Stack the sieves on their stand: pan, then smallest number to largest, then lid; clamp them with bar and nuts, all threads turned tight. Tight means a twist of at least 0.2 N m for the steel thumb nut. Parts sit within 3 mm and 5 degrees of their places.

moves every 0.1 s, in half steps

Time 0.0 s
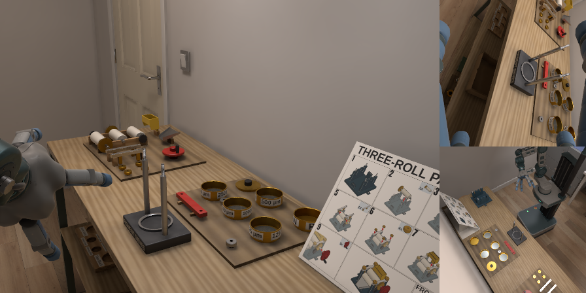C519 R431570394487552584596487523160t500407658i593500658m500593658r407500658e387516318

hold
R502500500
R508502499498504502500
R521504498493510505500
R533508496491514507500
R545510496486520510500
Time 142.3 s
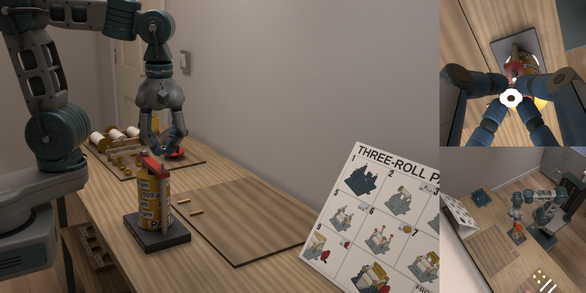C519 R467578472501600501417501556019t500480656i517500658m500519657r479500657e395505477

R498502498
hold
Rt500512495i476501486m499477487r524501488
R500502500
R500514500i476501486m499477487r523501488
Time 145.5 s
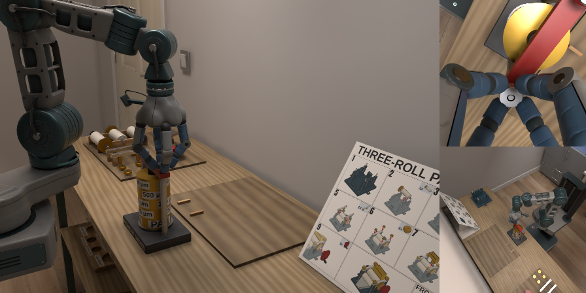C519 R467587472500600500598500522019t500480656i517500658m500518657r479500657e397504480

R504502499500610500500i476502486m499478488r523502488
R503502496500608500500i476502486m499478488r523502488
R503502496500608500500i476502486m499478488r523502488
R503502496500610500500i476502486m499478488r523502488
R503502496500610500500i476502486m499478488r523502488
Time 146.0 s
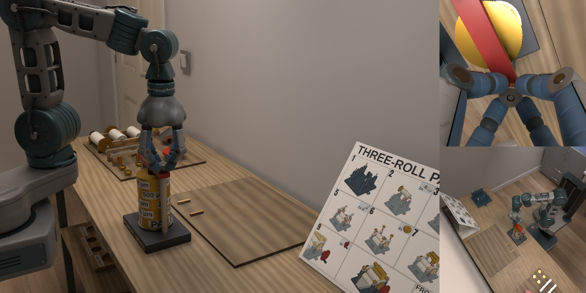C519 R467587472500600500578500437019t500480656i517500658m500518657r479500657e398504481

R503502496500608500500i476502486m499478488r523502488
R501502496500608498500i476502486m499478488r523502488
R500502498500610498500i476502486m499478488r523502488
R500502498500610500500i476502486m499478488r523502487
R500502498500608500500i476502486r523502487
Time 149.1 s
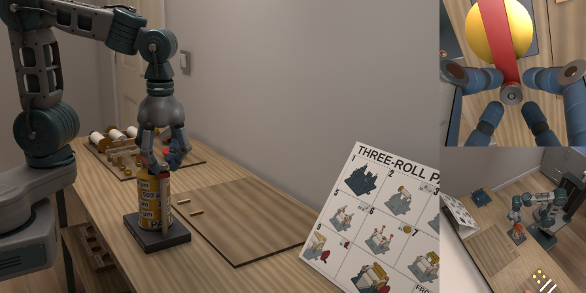C519 R467587471500600500593500464035t500473658i528500658m500527657r473500658e398504481

R500500500500390500500
R500500500500390500500
R500500500500388502500
R500500500500388502500
R500500500500388500500e500500502
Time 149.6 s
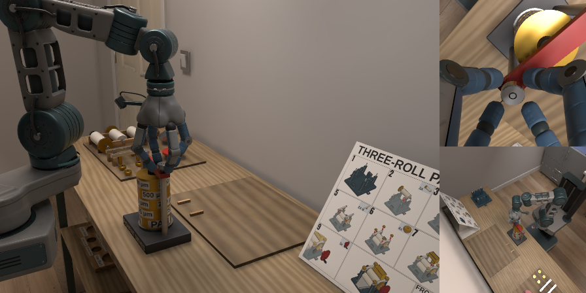C519 R467587472500600500579500561035t500473658i528500658m500527657r473500658e398504480

R500500500500388500500
R500500500500388500500
R500500500500390500500
R500500498500390500500
R500500500500388498500
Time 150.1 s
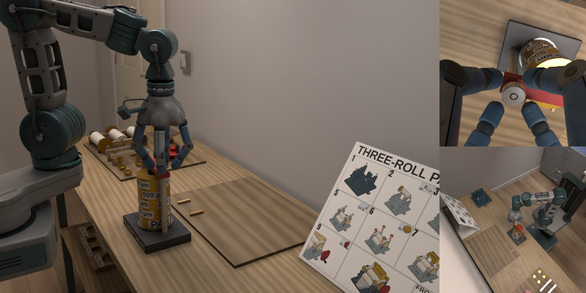C519 R467587471500600500489500599035t500473658i528500658m500527657r473500658e398504479

R500500500500388498500
R500500500500388500500
R500502500500390500500
R500502500500402500500e501500496
R500500500500442500500
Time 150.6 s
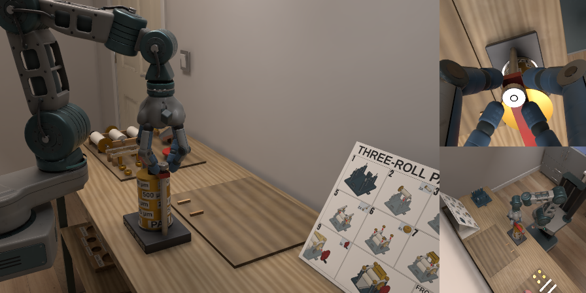C519 R467587471500600500415500552035t500473658i528500658m500527657r473500658e397505477

hold
hold
Rt500503500i497500500m500498500r503500500
R500500500500504500500t500505500i494500500m500496500r505500500
R500500500500506500500t500505500m500496500r505500500
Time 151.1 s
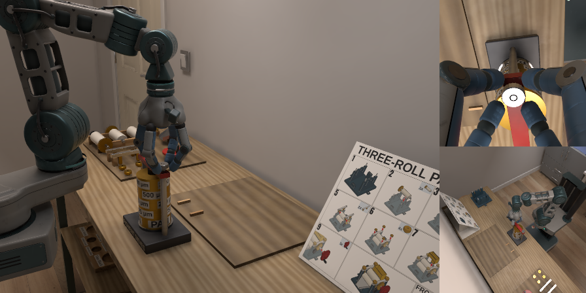C519 R467587472500600500408500538031t500475658i525500658m500526657r475500658e397505477

R500500500500514500500t500505500i494500500m500496500r505500500
R500500500500550500500t500505500i494500500m500496500r505500500
R500500500500588500500t500505500i494500500m500496500r505500500
R500500500500608500500t500501499i497500499m500499500r502500499
R500502500500612500500t500507496i488500493m500490495r511500494
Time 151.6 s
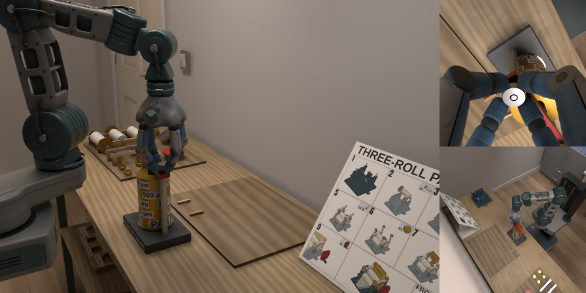C519 R467587471500600500434500575023t500480658i521500659m500523658r479500658e397504478

R500502500500612500500t500513493i479500488m500481490r520500489
R500500500500612500500t500517491i473500484m500475486r525500485
R500500500500612500500r524500486
R502500502500612500500t500515492
R502498502500612500500
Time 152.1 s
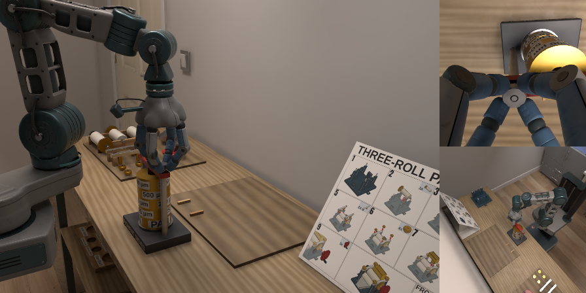C519 R467588471500600500540500592020t500482656i520500658m500521657r481500657e397504480

R502498502500612500500
R502500502500612500500
R504498501500612500500
R504498501500612500500
R504500501500612500500
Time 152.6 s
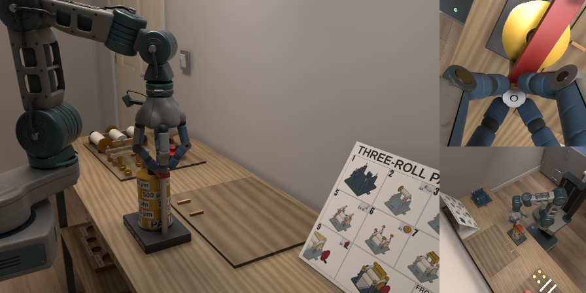C519 R466588471500600500599500514019t500482657i520500657m500521657r481500657e398504481

R504498501500612500500
R504498501500612500500
R504500499500612498500
R504498499500612498500
R504498499500614500500
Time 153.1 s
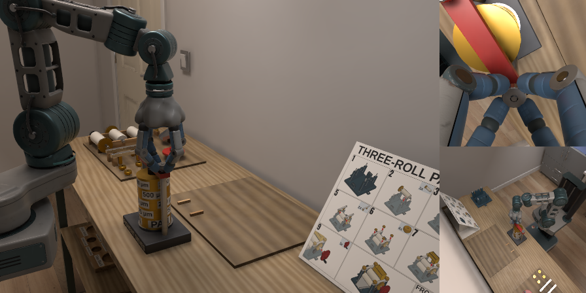C519 R466588472500600500563500422020t500482656i520500657m500521657r481500657e398504481

R505500497500614500500
R505500497498612500500
R503498496498612500500
R503498496500612500500
R503498496500614498500
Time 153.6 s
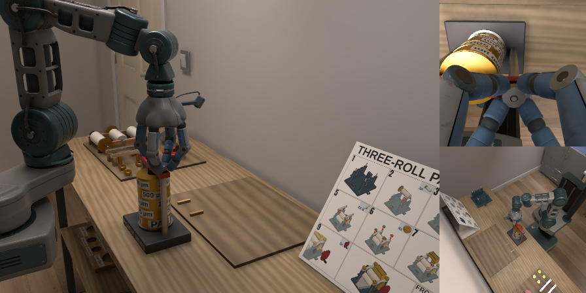C519 R467588472499600500466500406020t500482656i520500657m500521657r481500657e398504482

R503500496500614498500
R501500496500612500500
R501498496500612500500
R501498496500606500500t500514493i474501485m501476486r523501487
R500500498500568500500
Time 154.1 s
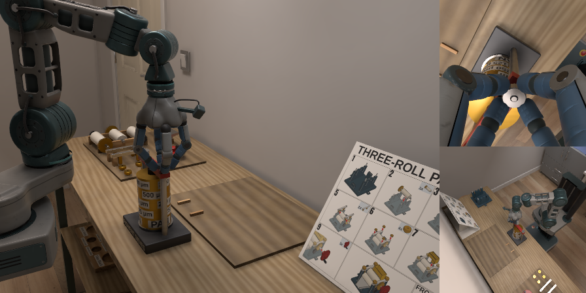C519 R467588472500600500402500479020t500482656i520500657m500521657r481500657e398504482

hold
R498498498500504500500t500512494i477501487m501479488r520501489
Rt500509496i481501490m501483491r516501492
Rt500507497i485501493m501487493r512501494
R498500498500496500500t500503499i495500498m500495498r504500498
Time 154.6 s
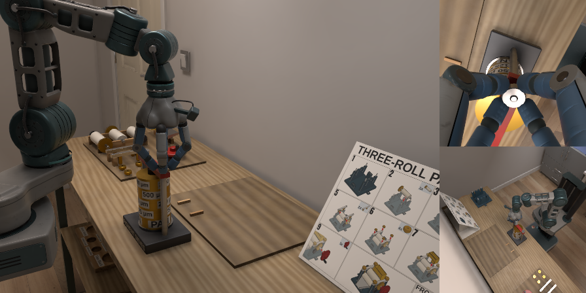C519 R467588472500600500400500491020t500482657i520500657m500521657r481500657e398504482

R500500498500484500500t500499500i501500500m500501500r499500500
R500498498500448500500t500497500i503500500m500503500r498500500
R500498498500410500500t500495500i505500500m500505500r496500500
R498498500500392500500t500493500i507500500m500506500r494500500
R498498500500388500500i505500500m500503500r494500499
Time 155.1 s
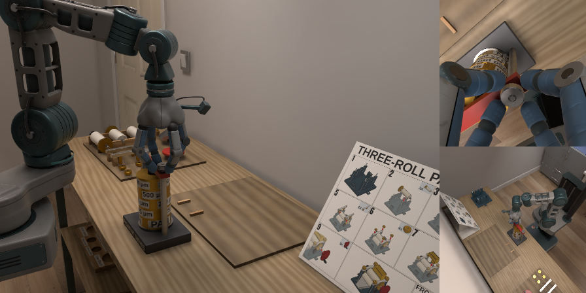C519 R467588471500600500421500439031t500476657i525500658m500526657r476500657e398504482

R500498500500388500500r497500500
R500500500500388500500e501500504
R500500500500388500500
R500500500500388500500
R502500498500388500500
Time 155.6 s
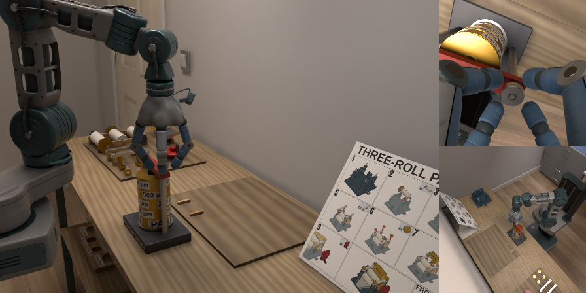C519 R467587471500600500522500402035t500473657i527500658m500528657r472500657e398504482

R502500498500388500500
R498500502500388500500
R500500500500388500500
R500500500500388500500
R500500500500388500500
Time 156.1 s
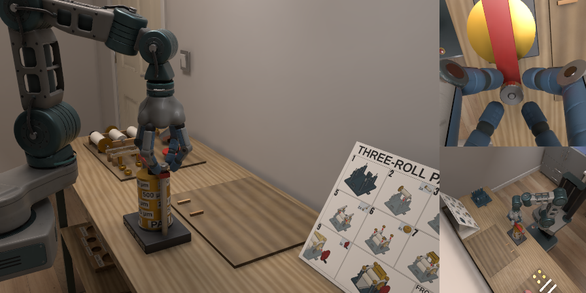C519 R467587471500600500595500469035t500473657i527500658m500528657r472500657e398504481

R500500500500388500500
R500500498500388500500
R500500500500388500500
R500500500500388500500e502500502
R500500500500388500500
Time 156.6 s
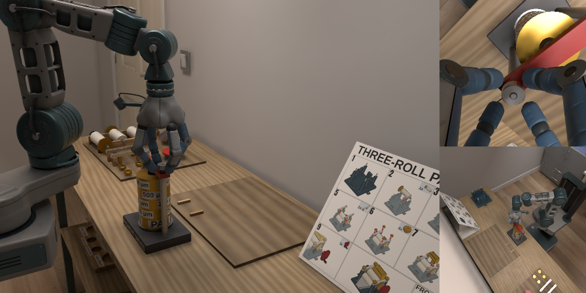C519 R467588471500600501576500565035t500473657i527500658m500528657r472500657e398504480

R500500502498388500500
R500500500498388500500
R500500500500388500500
R500500500500388500500
R500500500500388500500
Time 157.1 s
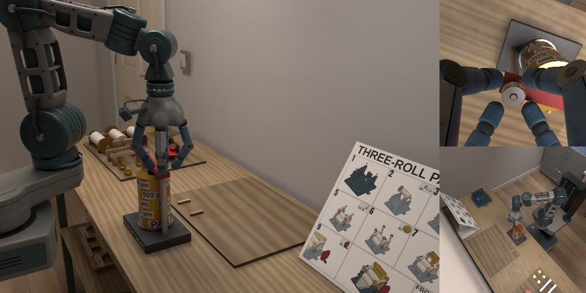C519 R467587472500600500483500599035t500473657i527500658m500528657r472500657e397504479

R500500500500388500500
R500500498500388500500e501502496
R500502498500388500500
R500502500500396500500
R500502500500434500500
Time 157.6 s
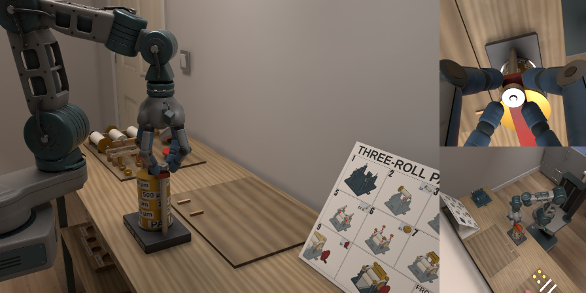C519 R467588471500600500409500542035t500473657i527500658m500528657r472500657e397505477

R500500500500476500500
hold
hold
Rt500504500i495500500m500496500r505500500
hold
R500500500500504500500t500504500i495500500r505500500
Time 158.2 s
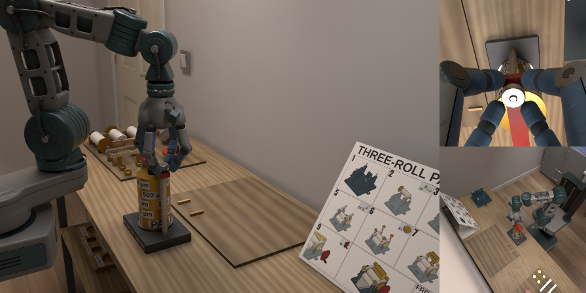C519 R467588471500600500407500538030t500476657i524500658m500525657r476500658e397505477

R500500500500514500500t500504500i494500500m500496500r505500500
R500500500500550500500t500504500i495500500m500496500r505500500
R500500500500588500500t500504500i494500500m500496500r505500500
R500500500500608500500t500505500i500500499m500501500r500500499
R500500500500612500500t500503499i492500497m500495498r507500497
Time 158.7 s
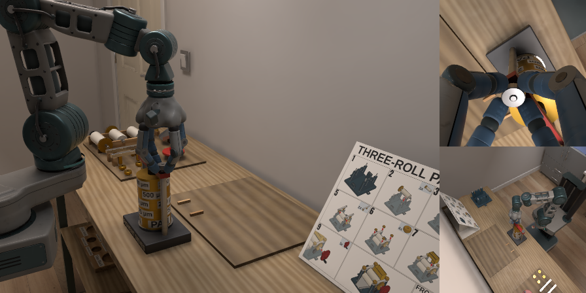C519 R467588471500600500441500581022t500480658i521500659m500522658r479500658e397505478

R500500502500612500500t500509495i482500491m500485493r517500492
R500500502500612500500t500514491i473500485m500475487r525500486
R500500502500612500500t500515491i472500483m500476486r525500485
R500500502500612500500i473500484r524500486
R500500502500612500500m500477487
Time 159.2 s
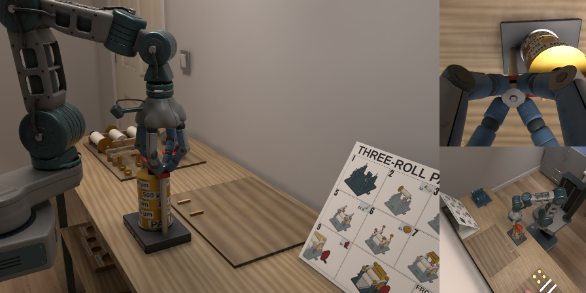C519 R467588471500600500539500592019t500482656i519500658m500520656r481500657e397504480

R502498502500612500500
R502498502500612500500
R502500500500612500500
R502498500500612500500
R502498500500612500500
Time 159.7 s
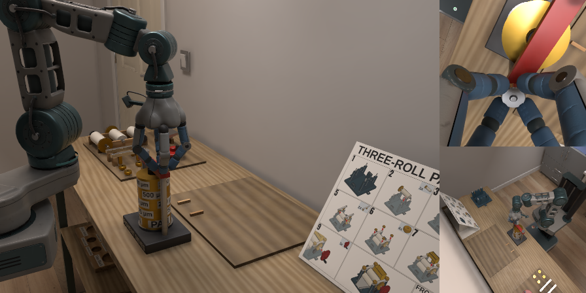C519 R467588471500600500599500514019t500482656i519500658m500520656r481500657e397504481

R502500500500612500500
R502498500500612500500
R502498500500614500500
R502500500500614498500
R502498500500612498500
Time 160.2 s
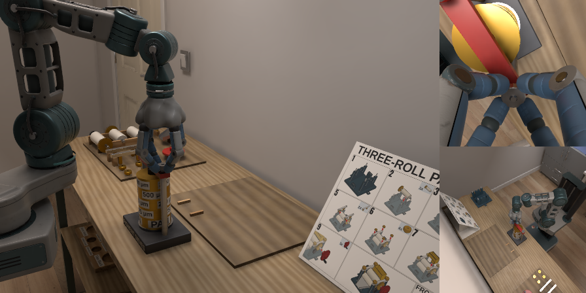C519 R467588472500600500563500422019t500482656i519500658m500520656r481500657e398504481

R502498498500612500500
R502500498500612500500
R502500498500612500500
R502498498500612498500
R500498498500612500500
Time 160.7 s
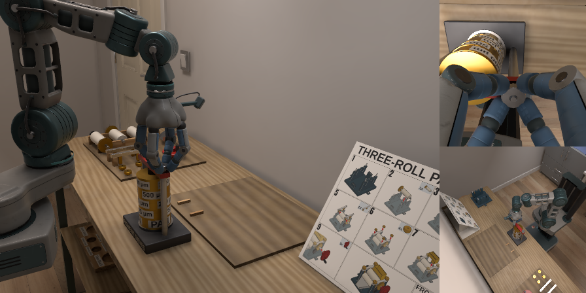C519 R467588472500600500466500406019t500482656i519500658m500520657r481500657e398504482

R500498498500612500500
R500500498500614500500
R500500498500614500500
R500498498500604500500
R500498500500566500500
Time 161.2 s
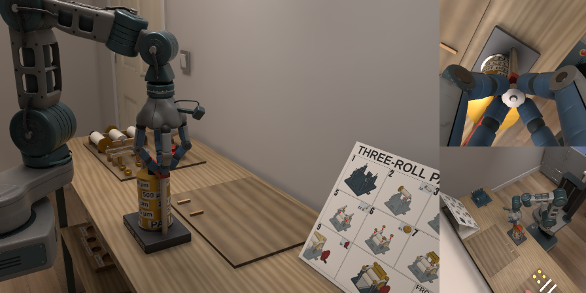C519 R467588472500600500404500471019t500482656i519500658m500520657r481500657e398504482

hold
R500500500500504500500
hold
hold
R500498500500496500500t500510495i479500489m501482491r519500490
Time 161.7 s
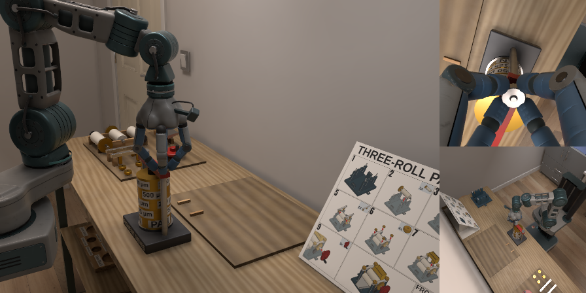C519 R467588472500600500401500490019t500482656i519500658m500520657r481500657e398504482

R500498500500484500500t500503498i493500497m500494497r506500497
R500498500500448500500t500499500i501500500m500501500r499500500
R498498500500410500500t500497500i503500500m500503500r497500500
R498496498500392500500t500495500i505500500m500505500r495500500
R500496500500388498500t500493500i507500499m500506500r493500500
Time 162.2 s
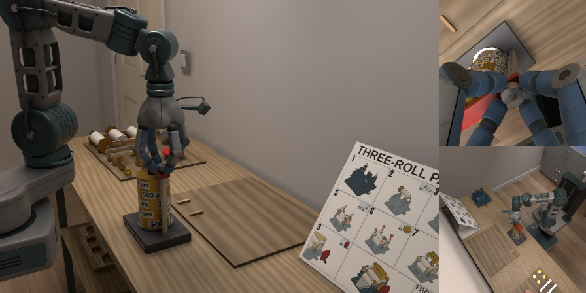C519 R467588472500600500428500431028t500477656i524500658m500524657r477500657e398504482

R500498500500388498500t500493501m500504500r494500500
R500500500500388500500t500497501i503500499r497500500e501500504
R500500500500388502500
R500500500500388500500
R500500498500388500500
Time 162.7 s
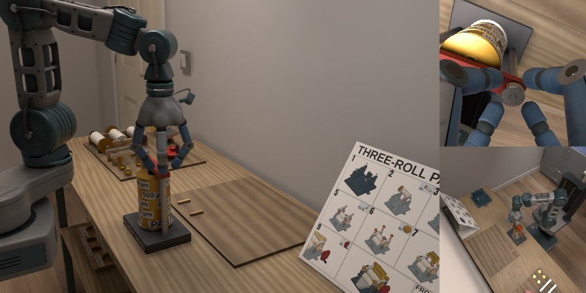C519 R467588472500600500522500402035t500473657i528500657m500527657r473500657e398504482

R500500498500388500500
R500500502500388500500
R500500500500388500500
R500500500500388500500
R500500500500388500500
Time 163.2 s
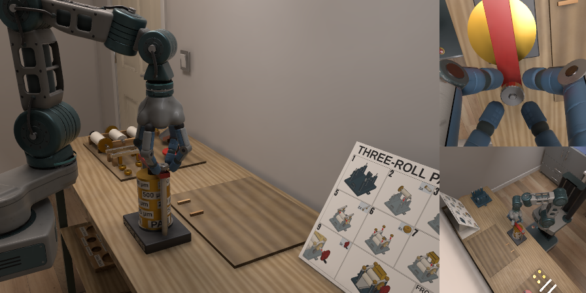C519 R467588472500600500595500469035t500473657i528500657m500527657r473500657e397504481

R500500500500388500500
R500500498500388500500
R500500500500388500500e502500502
R500498500498388500500
R500498502498388500500
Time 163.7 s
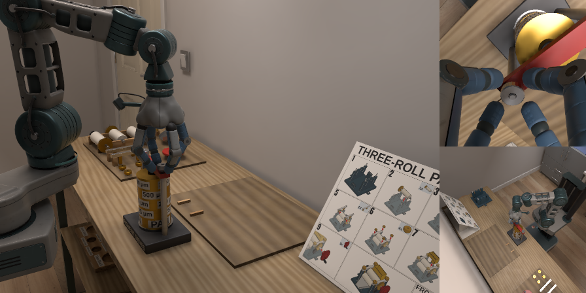C519 R467587472501600500575500566035t500473657i528500657m500527657r473500657e397504481

R500500500500388500500
R500500498500388500500
R500500500500388500500
R500500500498388500500
R500500500498388500500
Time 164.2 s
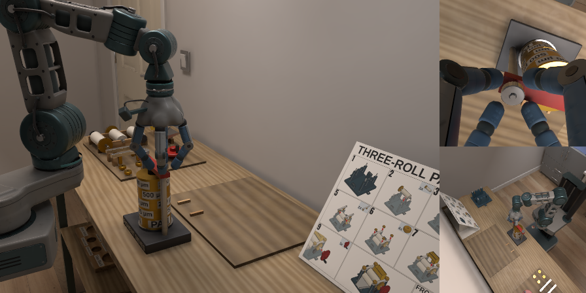C519 R467588472500600500483500598035t500473657i528500657m500527657r473500657e397504479

R500500500500388500500
R500500500500388500500e502500498
R500502500500388500500
R500502500500396500500
R500502498500434500500
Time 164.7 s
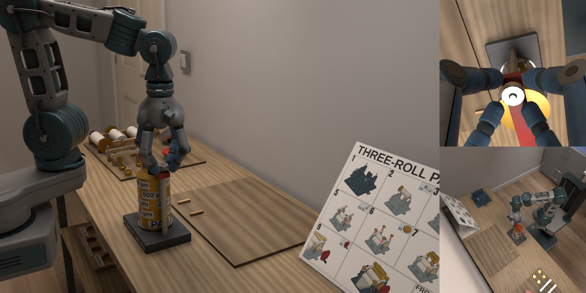C519 R467588472500600500412500547035t500473657i528500657m500527657r473500657e397505478

R500500498500476500500
hold
hold
Rt500505500i496500500m500496500r505500500
R500500500500502500500
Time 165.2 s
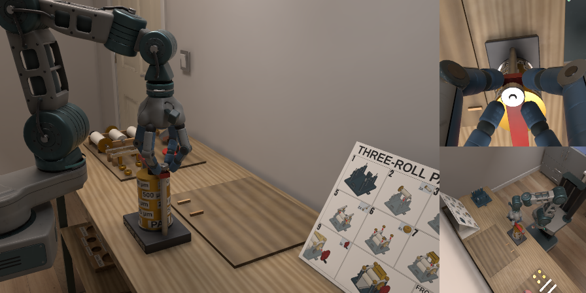C519 R467588472500600500407500537031t500475657i526500657m500526657r475500658e397505477

R500500500500504500500t500505500r505500500
R500500500500514500500t500505500i496500500m500496500r505500500
R502500500500550500500t500505500i496500500m500496500r505500500
R500500500500588500500t500500499r505500500
R500500500500608500500t500499499i496500500m500501500r500500499
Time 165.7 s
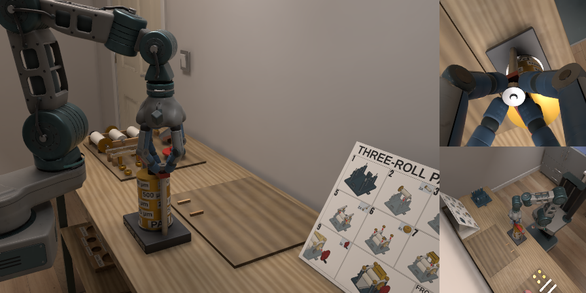C519 R467588472500600500433500574023t500479657i522500657m500522657r480500658e397505478

R500500500500612500500t500507497i492500496m500492496r509500495
R500500500500612500500t500514494i483500491m500483491r519500490
R500500500500612500500t500518491i476500485m500475486r526500485
R500500502500612500500
R500500502500612500500t500516492i477500487m500477487
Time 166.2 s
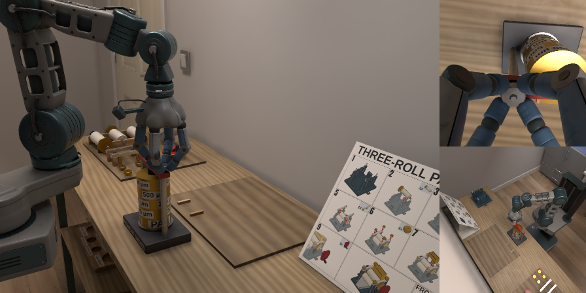C519 R467588471500600500529500596019t500482656i520500656m500520656r481500657e397504480

R500498502500612500500
R500498502500612500500
R502500502502612500500
R502498500502612500500
R502498500500612500500
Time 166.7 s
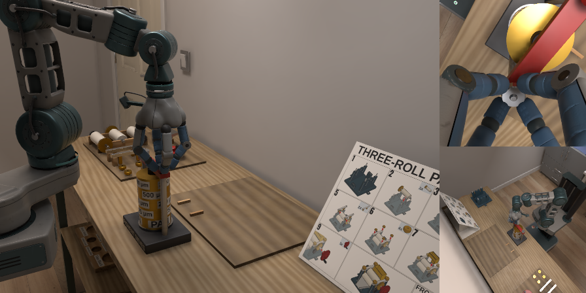C519 R467588471500600500597500524019t500482656i520500656m500520656r481500657e398504481

R502500502500612500500
R502498500500612500500
R502498500500612500500
R502500500500612498500
R502498500500612498500
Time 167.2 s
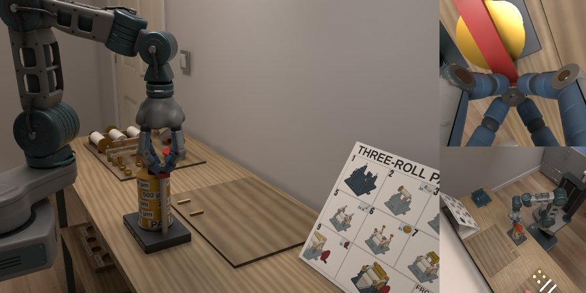C519 R467588472500600500578500437019t500482656i520500656m500520656r481500657e398504481

R502498500500612500500
R502500500500612500500
R502500500500612498500
R502498498500612498500
R502498498500614500500
